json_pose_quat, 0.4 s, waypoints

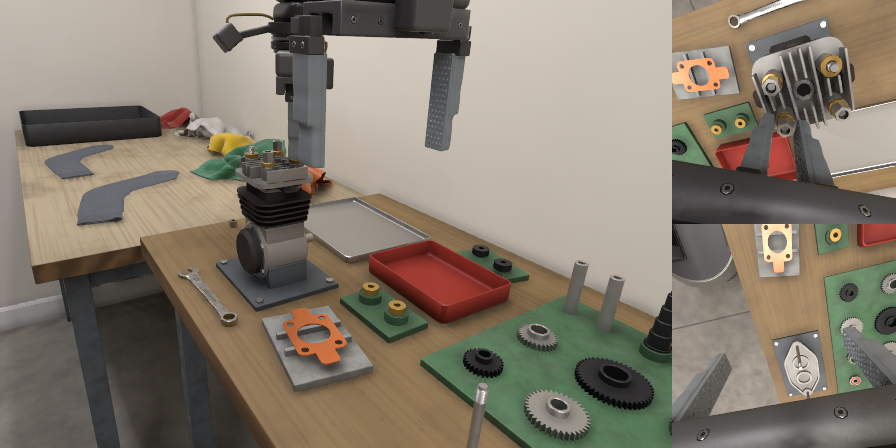R 442 -299 266, 0 0 -100, 100 6 0, 110. L 498 -31 200, 0 0 -100, 44 90 0, 21. Base. Camera 235 -590 339, 47 80 -37, 87 -49 3
{"right": {"position": [0.442, -0.299, 0.266], "rotation": [0.000, -0.685, -0.728, -0.002], "gripper": 0.110}, "left": {"position": [0.498, -0.031, 0.200], "rotation": [0.002, -0.226, -0.974, 0.000], "gripper": 0.021}, "base": [0.000, 0.000, 0.000]}

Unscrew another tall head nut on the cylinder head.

{"right": {"position": [0.442, -0.298, 0.266]}, "left": {"position": [0.497, -0.031, 0.201], "rotation": [-0.001, -0.473, -0.881, 0.001]}}
